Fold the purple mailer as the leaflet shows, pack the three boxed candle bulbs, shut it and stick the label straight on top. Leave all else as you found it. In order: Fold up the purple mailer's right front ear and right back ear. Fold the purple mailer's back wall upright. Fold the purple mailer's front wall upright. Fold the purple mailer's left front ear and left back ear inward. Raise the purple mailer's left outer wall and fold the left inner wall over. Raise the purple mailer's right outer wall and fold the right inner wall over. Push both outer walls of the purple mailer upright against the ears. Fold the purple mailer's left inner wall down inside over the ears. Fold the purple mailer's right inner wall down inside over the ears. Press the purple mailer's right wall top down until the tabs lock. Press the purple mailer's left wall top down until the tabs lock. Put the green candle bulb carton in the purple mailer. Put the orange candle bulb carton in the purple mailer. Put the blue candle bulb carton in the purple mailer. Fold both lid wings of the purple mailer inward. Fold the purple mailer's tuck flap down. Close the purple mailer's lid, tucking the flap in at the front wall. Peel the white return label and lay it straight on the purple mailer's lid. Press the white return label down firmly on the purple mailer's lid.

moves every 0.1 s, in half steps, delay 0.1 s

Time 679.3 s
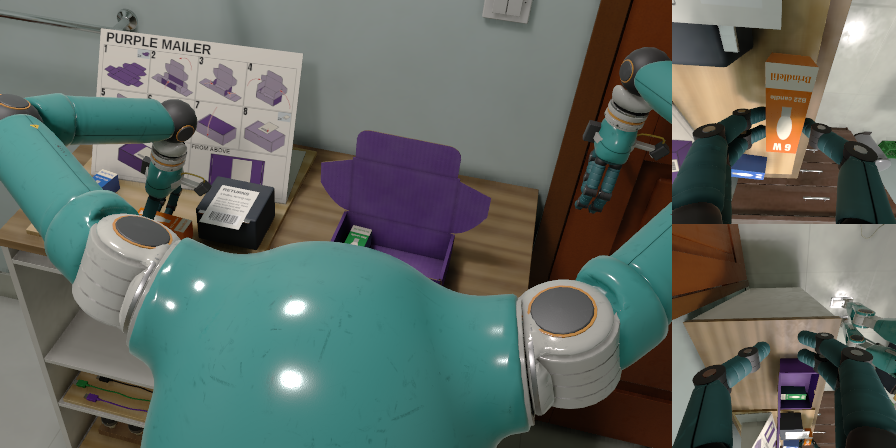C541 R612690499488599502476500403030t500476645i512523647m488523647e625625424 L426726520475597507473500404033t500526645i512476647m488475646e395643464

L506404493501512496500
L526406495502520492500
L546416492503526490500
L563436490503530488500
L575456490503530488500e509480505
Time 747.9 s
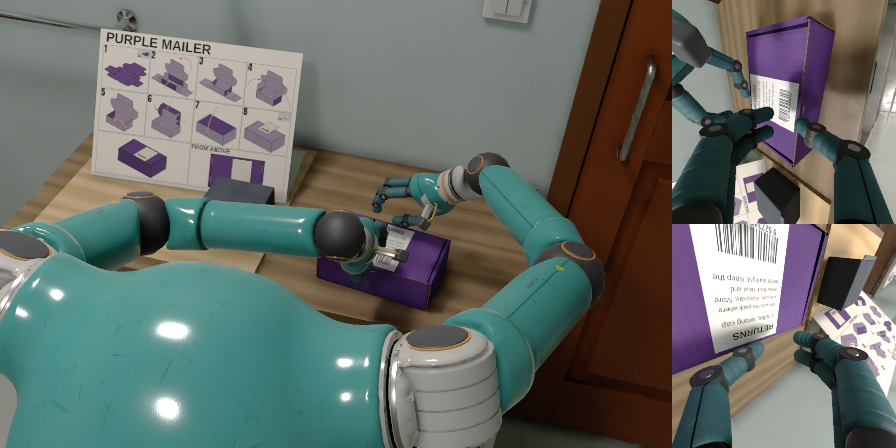C541 R533718522440568543428432508040t500463647i512520646m488521646e580668425 L522717489528572564472570434025t500522645i512479647m488480646e434684466

R467508439490510475500t500489498e531436486 L432488504e436496514
R469516440490510476500t500498500e519442491 L429492508e433498509
R480526459494508486500t500505500i500501500e507470498 L429494508e432498506
R493532481t500509501 L432492506e432496504
R496538493496500501500t500511501 L432492506e433494502
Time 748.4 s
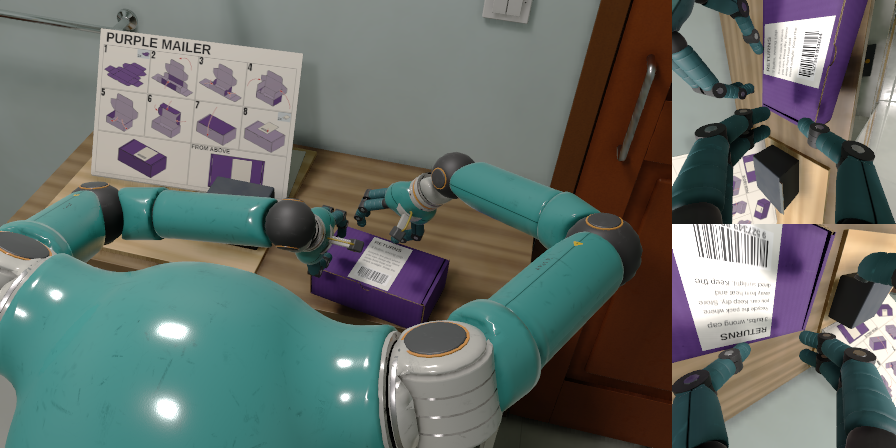C541 R527719511457579544417446516051t500456645i512525646m488525646e587654422 L504713490528571564472570434030t500524645i512477647m488477646e417682469

R497542495t500509501 L431492508e432492500
R493538496t500507501 L431492508e431490495
R493526496t500502502 L436492507e436488493
R493502496 L461496506
R493482494498500499500t500495503 L487500503
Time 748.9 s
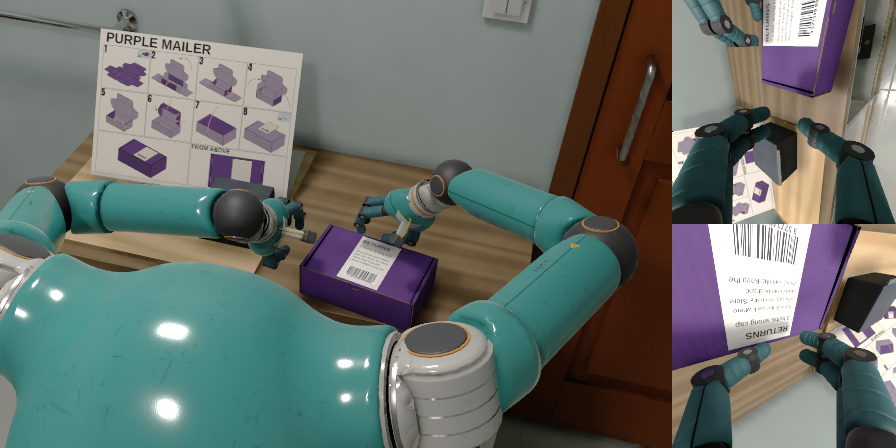C541 R527722510457580543417447517030t500478644i512525646m488525646e586655422 L487711492528572564472570434030t500524645i512477647m488477646e399680468

R488484482494504490500
R482494468491508479500
R475506462489508472500t500501499
R477510465491508471500
R487516478495506482500
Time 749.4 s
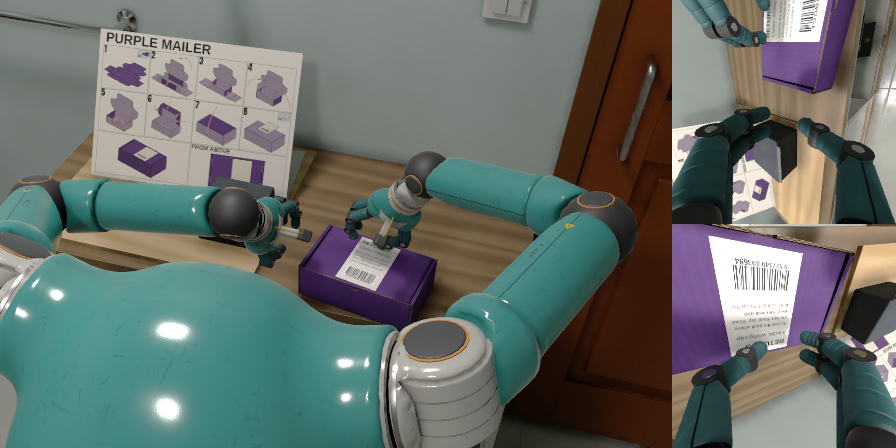C541 R523720504473588539411462524035t500473646i512525646m488525646e584648424 L486710492528571564472570434030t500524645i512477647m488477646e397679468

R496522493
R502528499
R500528500
R498526499498500499500
R496520499t500496502
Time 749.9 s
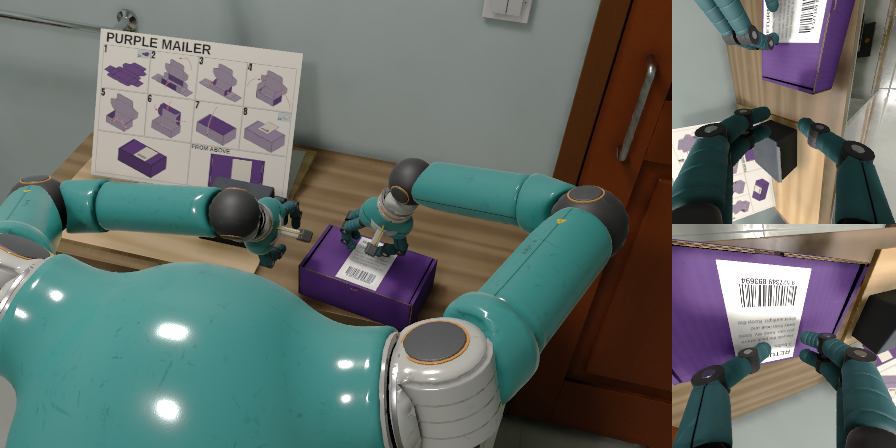C541 R523723502479590539409467526030t500478643i512525646m488525646e582647426 L486710492527571564472570434030t500524645i512477647m488477646e397679468

R496502499t500494503e499494502
R496484499498500501500t500493503e500484500
R506486500494504490500t500493503e492480508
R519492499494508478500t500497501e479478517
R523506498491510471500t500501500e469482523
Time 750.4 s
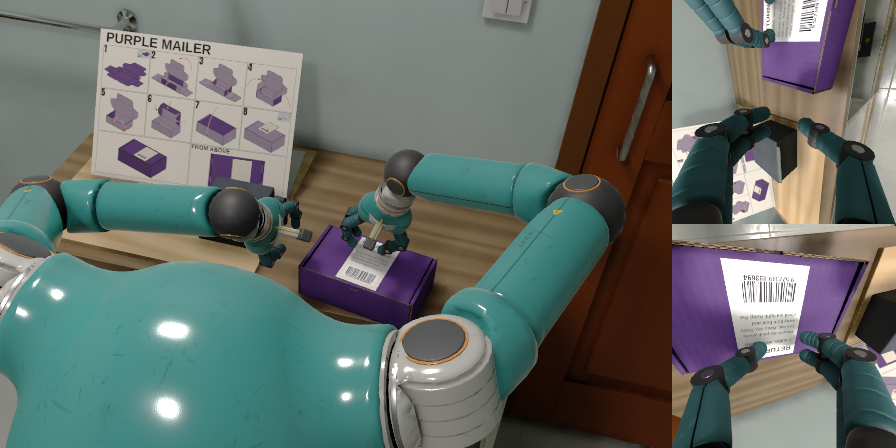C541 R524721502485592536408474529036t500471646i512525646m488525646e580644428 L486711492527572564472570434030t500524645i512477647m488477646e397680468

R523506500491508471500t500502499
R515516500493506481500t500502499
R506522500
R502528499
R501528498
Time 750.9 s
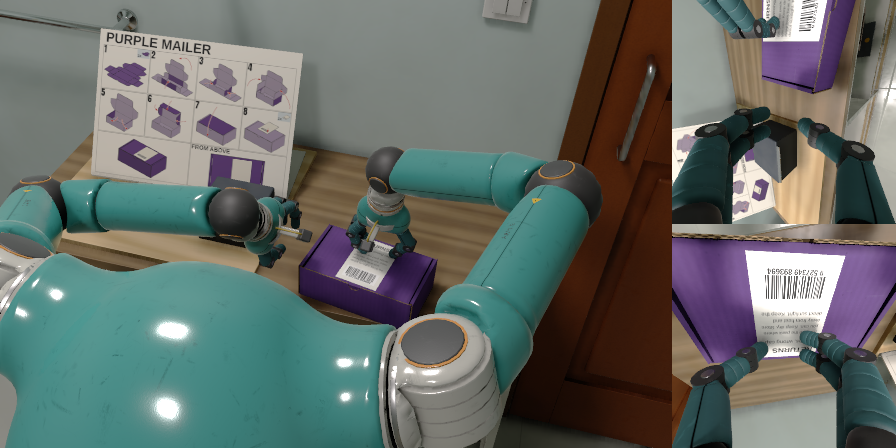C541 R528724502503595532407491535034t500474645i512525646m488525646e574642432 L486710492527572564472570434030t500524645i512477647m488477646e397680468

R499528498
R499524498
R497506497t500498502
R499488504t500499501i500499500m500498500
R511484534t500502500i500497499m500497499
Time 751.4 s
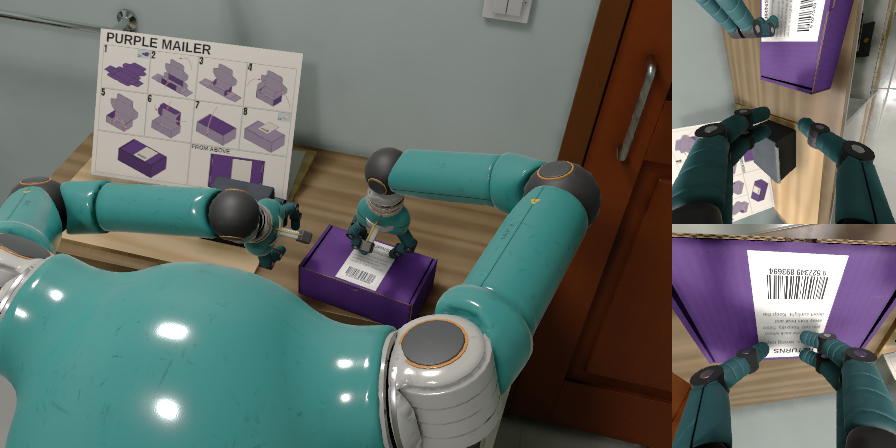C541 R528724501504595532407492535033t500474645i512525646m488525646e574642432 L486711492527572564472570434030t500524645i512477647m488477646e397680468

R525488561t500499500i500500501m500501500
R519506545t500499500
R508520517
R499526502e493508502
R499526498
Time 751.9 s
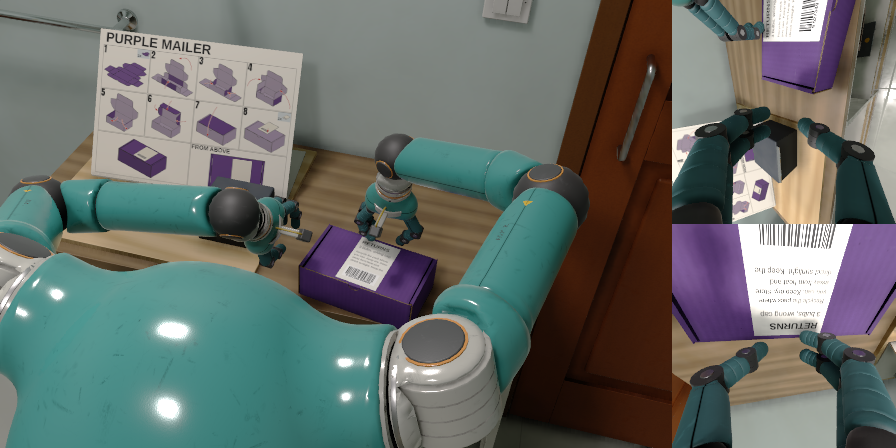C541 R532724510502595532407490535034t500474645i512525647m488525646e571645434 L486711492527572564472570434030t500524645i512477647m488477646e397680468

R501526496i500501500
R503522497i500502501
R504502495i500503502
R506484500
R515480529i500503502
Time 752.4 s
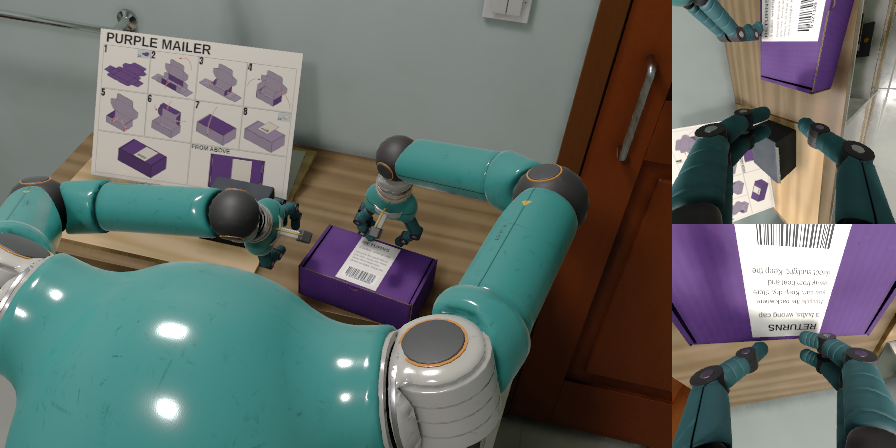C541 R532724510502595532407490535034t500474645i512525646m488525646e571644434 L486711492527572564472570434030t500524645i512477647m488477646e397680468

R521486558i500500501
R515508544i500499500
R506522516
R502526501
R502524499
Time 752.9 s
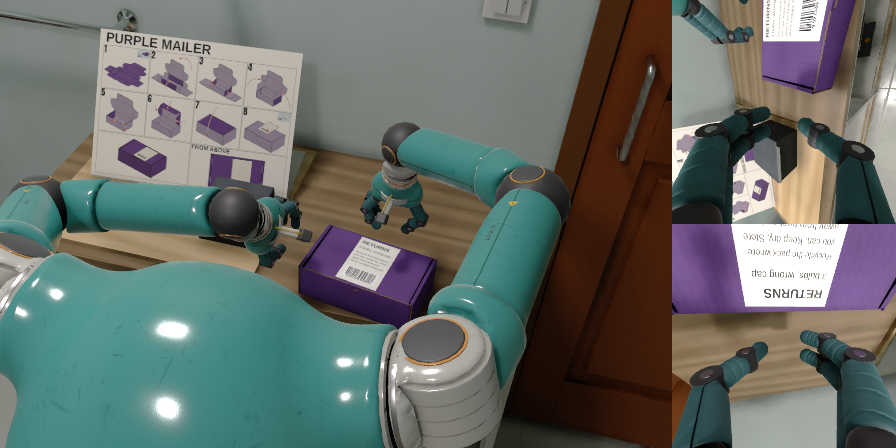C541 R535725518502595532407491535035t500474645i512526647m488525646e567647436 L486711492527572564472570434030t500524645i512477647m488477646e397679468

R500516500
R500502500
R500476500
R500456500e504468499
R500466500
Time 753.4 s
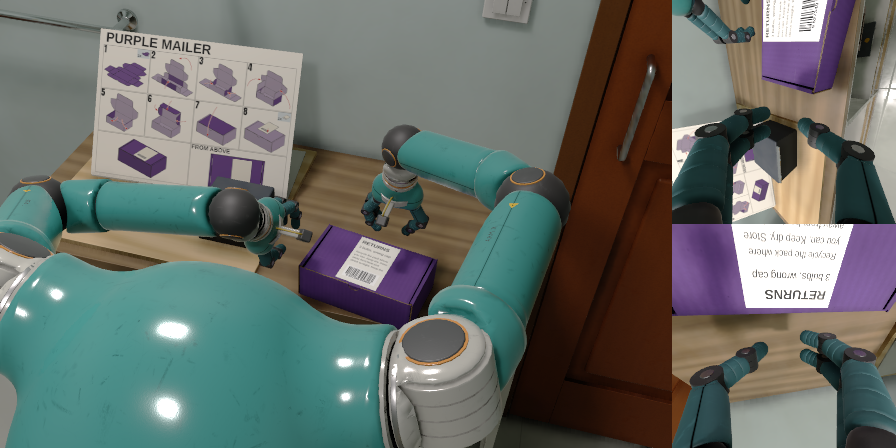C541 R535723518503595532407491535035t500474645i512526647m488525646e567648436 L486711492527572564472570434030t500524645i512477647m488477646e397679468

hold
R498500499
hold
hold
hold
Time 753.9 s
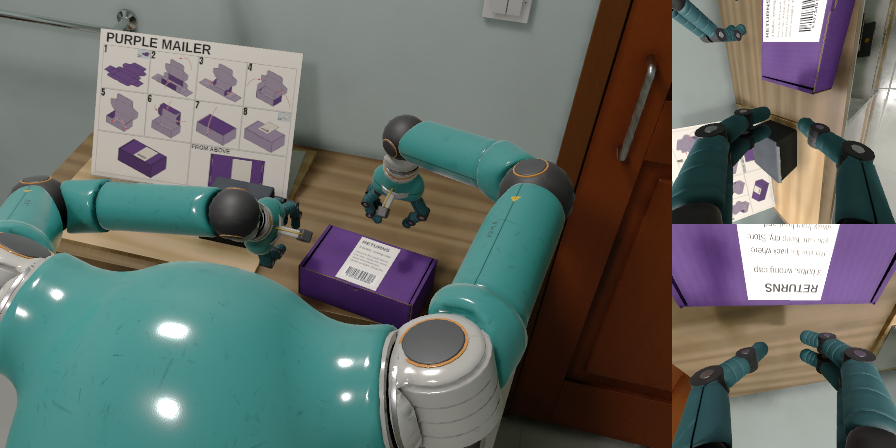C541 R535720518503595532407491535035t500474645i512526647m488525646e567644436 L486711492527572564472570434030t500524645i512477647m488477646e397680468

L498502499
L497502497
hold
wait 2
R532480482
R564458464
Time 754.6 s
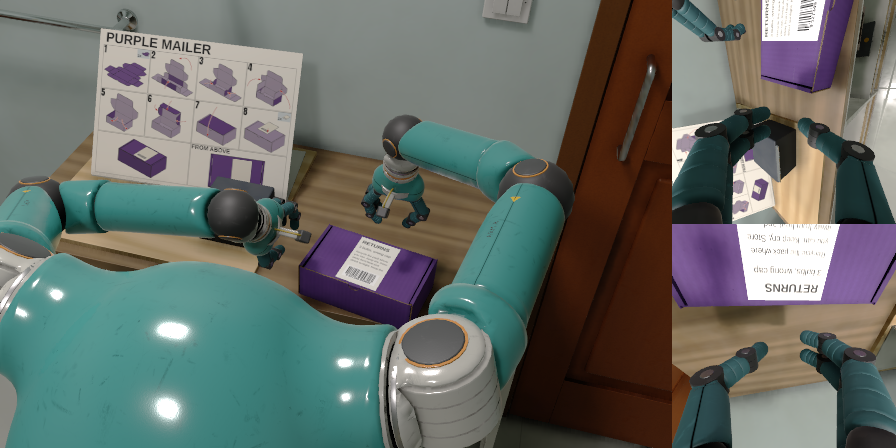C541 R535720518503595532407491535035t500474645i512526647m488525646e567644436 L486711492527572564472570434030t500524645i512477647m488477646e397680468

R581444456
R577448453
R577450455e559462444
R576448457
R576448459
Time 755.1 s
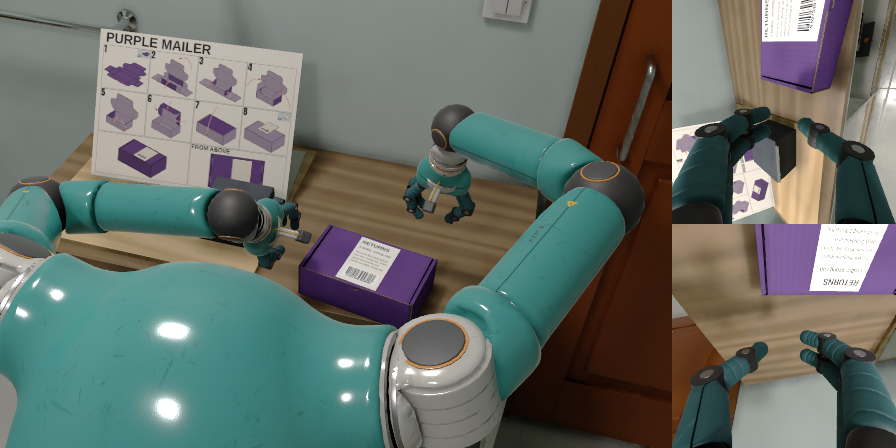C541 R554707507503595532407491535035t500474645i512526647m488525646e584635423 L486711492528572564472570434030t500524645i512477647m488477646e397680468

R571454459
R544470475
R515490492
hold
hold
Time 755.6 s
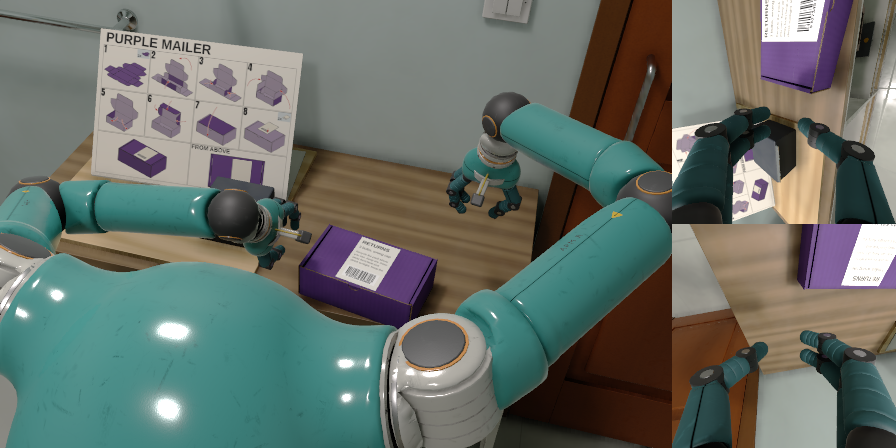C541 R568698499502595532407490535035t500474645i512526647m488525646e593630412 L486711491527572564472570434030t500524645i512477647m488477646e397680468

R500500500
hold
L512510487502498499500t500492500i500505500m500508500
L535528462509496496500t500490500m500510500
L551542443516494494500t500495500i500505500m500505500
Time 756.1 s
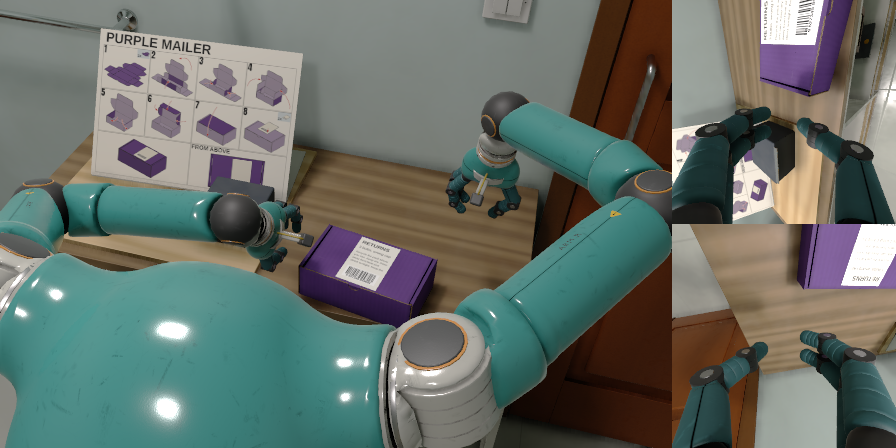C541 R568698500503595532407491535035t500474645i512526647m488525646e593630412 L488712490527570565473571435025t500521646i512479647m488480647e398681468

L555544436518494495500t500495500i500505500m500505500
L555544436518494495500i500505500e579550476
L555544436518494495500t500496499i500503499m500503499e580546472
L556544449516494494500t500488495i500509497m500509497e573540468
L554544469509496496500t500500501i500502500m500501500e560530471
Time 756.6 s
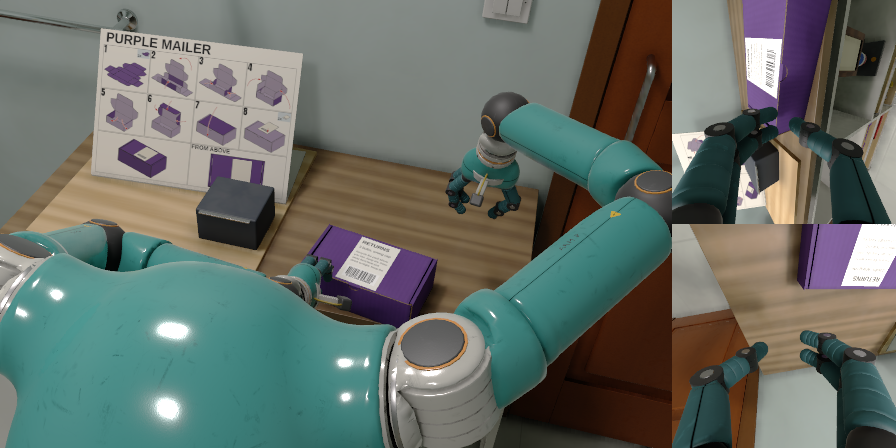C541 R568698500503595532407491535035t500474645i512526647m488525646e593630412 L503724473527558577481582446010t500514645i512485646m488487646e418695462

L551544489504498499500t500502501m500499501
L547544503
L542536512
L533526517
L523516523
